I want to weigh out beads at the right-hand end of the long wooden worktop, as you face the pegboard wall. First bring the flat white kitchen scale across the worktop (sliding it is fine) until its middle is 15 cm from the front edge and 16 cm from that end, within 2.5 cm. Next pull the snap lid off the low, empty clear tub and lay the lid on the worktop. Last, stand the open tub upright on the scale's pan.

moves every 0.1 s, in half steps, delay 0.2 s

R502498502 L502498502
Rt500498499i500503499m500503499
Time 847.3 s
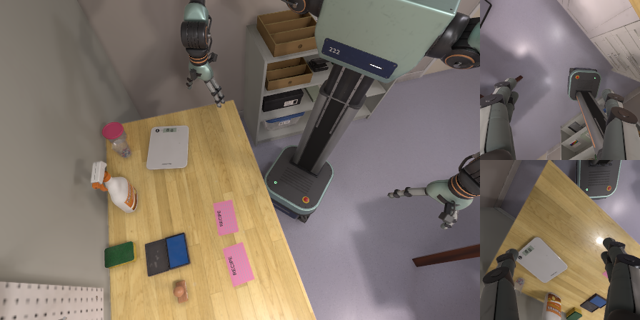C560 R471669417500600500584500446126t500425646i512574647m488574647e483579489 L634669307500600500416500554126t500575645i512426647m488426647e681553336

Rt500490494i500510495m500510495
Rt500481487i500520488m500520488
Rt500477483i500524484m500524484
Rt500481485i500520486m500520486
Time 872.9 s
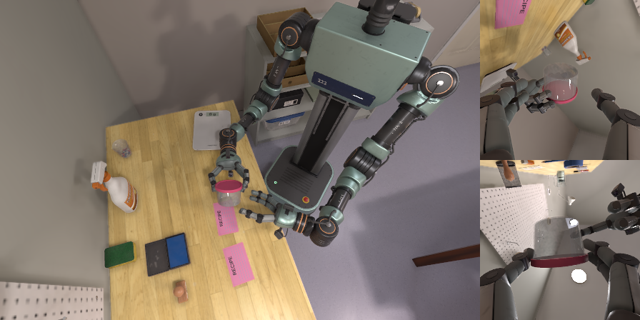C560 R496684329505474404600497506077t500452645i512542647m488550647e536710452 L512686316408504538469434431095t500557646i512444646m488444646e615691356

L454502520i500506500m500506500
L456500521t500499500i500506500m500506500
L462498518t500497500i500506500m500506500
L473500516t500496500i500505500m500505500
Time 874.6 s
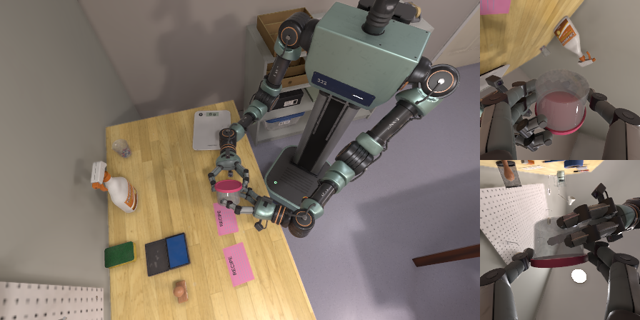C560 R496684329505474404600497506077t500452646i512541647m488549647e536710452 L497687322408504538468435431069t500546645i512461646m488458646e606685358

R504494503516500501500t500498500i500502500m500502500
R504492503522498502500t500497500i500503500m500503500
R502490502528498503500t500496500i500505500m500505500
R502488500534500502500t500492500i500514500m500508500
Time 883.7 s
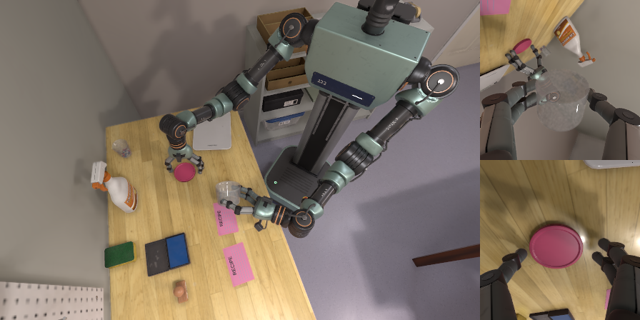C560 R449722365501598481600500504105t500440645i512565646m488559647e501686433 L497687322408504538468435431069t500546645i512461646m488459646e606685358

R556428471478500500500
R565428467476500500500
R571430466474500497500
R571428464474500497500
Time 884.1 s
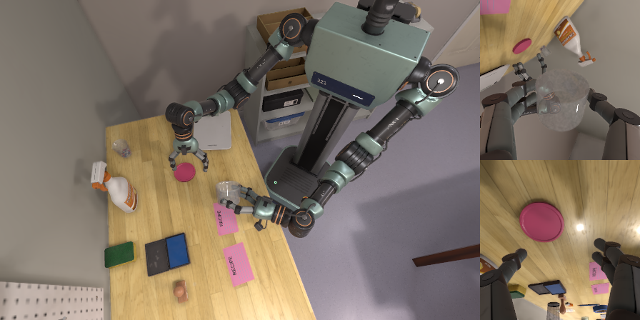C560 R458708360500594467600501504103t500439645i512560647m488559647e501688436 L497687322408504539468435431069t500546645i512461646m488459646e606685358

R569430463476500498500
R571430464476498498500
R571430464476498500500
R571430464474500499500
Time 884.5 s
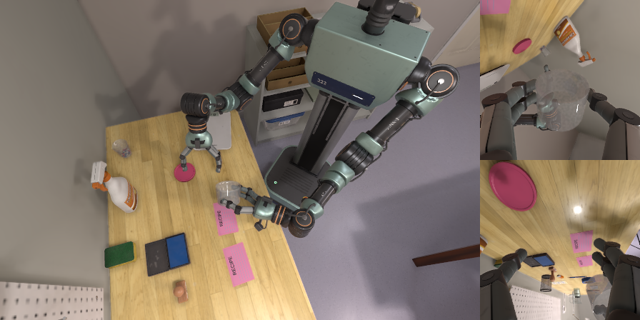C560 R472693352501587450600500503103t500439645i512560647m488559647e505691435 L497687322408504539468435431069t500546645i512461646m488459646e606685358

R565438463476500498500
R564444460476500498500
R551460462478500498500
R538480466482498499500
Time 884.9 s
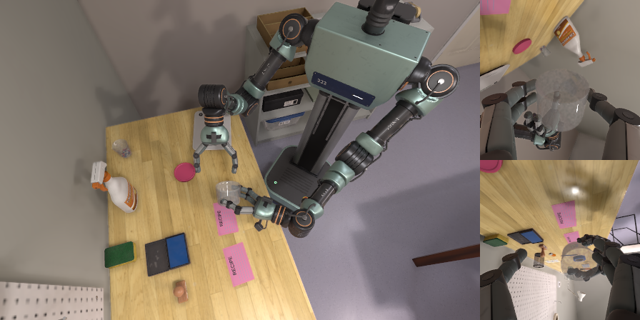C560 R487679343502576435600500504103t500439645i512560647m488559647e511693429 L497687322408504538468435431069t500546645i512461646m488459646e606685358

R525496472486498500500
R514506480490500500500
R506508489494500501500
hold
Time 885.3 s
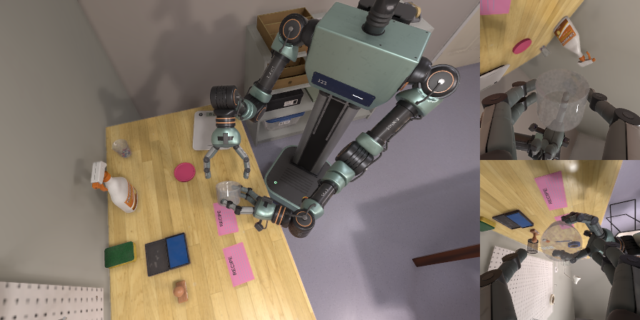C560 R495674335503567426600500504103t500439645i512560647m488559647e519695424 L497687322408504538468435431069t500546645i512461646m488459646e606685358

R502500500
hold
hold
R502500498t500504500i500496500m500495500
R503504494
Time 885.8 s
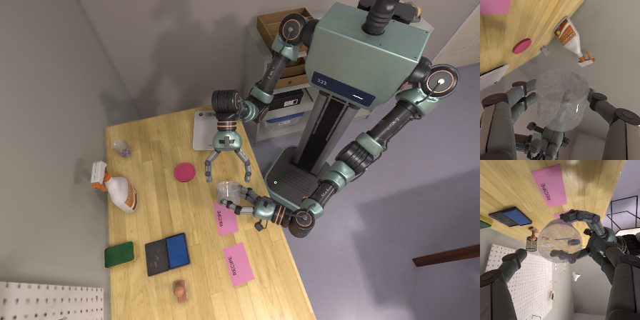C560 R496675333503565424600500504103t500439645i512560647m488559647e521696424 L497687322408504538468435431069t500546645i512461646m488459646e606685358

R502510488i500496500m500495500
R503516484t500503500i500496500m500495500
R503518482i500495500m500495500
R503516484t500503500m500495500
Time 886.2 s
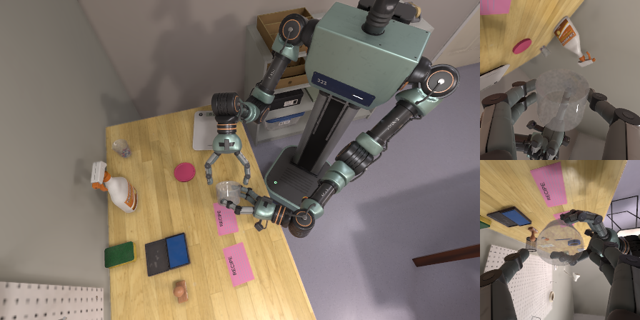C560 R496677331503565424600500504095t500443645i512556647m488554646e522697423 L497687322408504538468435431069t500546645i512461646m488459646e606685358

R502510488t500503500i500495500m500495500
R503506492t500504500i500495500m500495500
Rt500504500i500495500m500495500
Rt500504500i500495500m500495500
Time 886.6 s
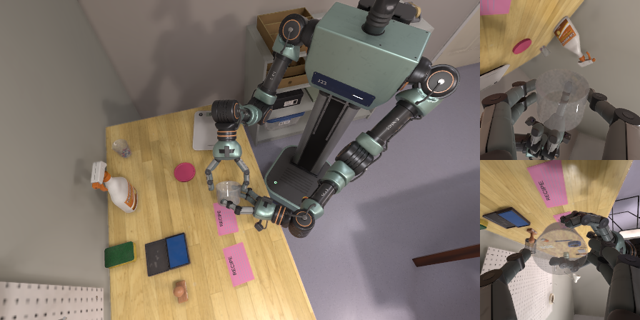C560 R496681328503565424600500504086t500446645i512550647m488548646e525697422 L497687322408504538468435431069t500546645i512461646m488459646e606685358

Rt500504500i500495500m500495500
Rt500504500i500495500m500495500
Rt500504500i500495500m500500501
Rt500500501i500499500
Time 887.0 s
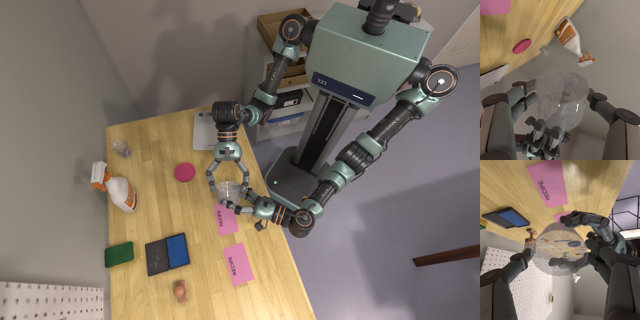C560 R496681328503565424600500504077t500451645i512544647m488544646e525697422 L497687322408504538468435431069t500546645i512461646m488459646e606685358

Rt500504501i500497500m500496500
Rt500509500i500494499m500492499
Rt500513500i500491500m500490499
hold
Rt500512499i500490499m500490499
hold
Ri500490499
Lt500471496i500523496m500523496
Lt500490499i500508499m500508499
Lt500501500i500499500m500499500
Lt500502500i500498500m500498500
Lt500503500i500497500m500497500
Lt500503500i500496500m500496500
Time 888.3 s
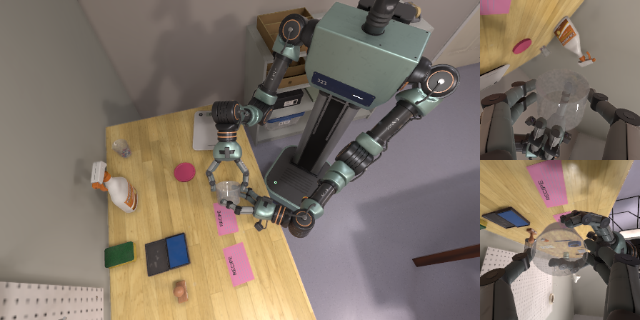C560 R496681328503565424600501504074t500452645i512543647m488543647e525697422 L497687322408504539468435431074t500549645i512458646m488456646e606685358

Lt500511500i500485500m500487500
Lt500514500i500482500m500484500
Lt500510500m500487500
hold
hold
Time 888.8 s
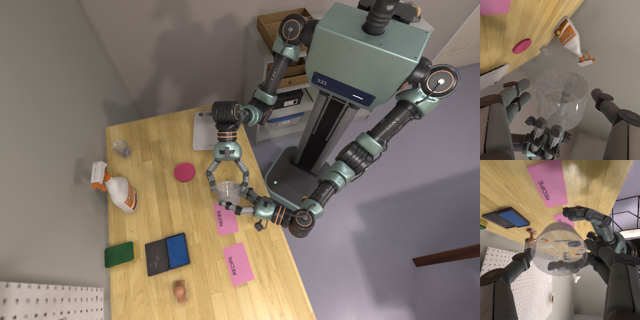C560 R496681328503565424600500504074t500452645i512543647m488543647e525697422 L497687322408504538468435431099t500560645i512444647m488443647e606685358

Li500499500
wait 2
R502496502
R503492507 L510498500
R501486516502500500500 L517496497
R498484532506498501500 L530496491
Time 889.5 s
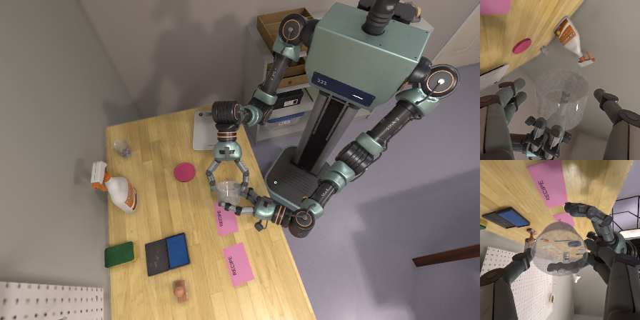C560 R496681328503565424600500504074t500452645i512543647m488543647e525697422 L497687322408504538468435431106t500562645i512439646m488439646e606685358

R494486548510496502500 L541494487
R486496567516496503500 L550496482
R482506582520494503500 L554496479
R477518596522492504500 L552494481
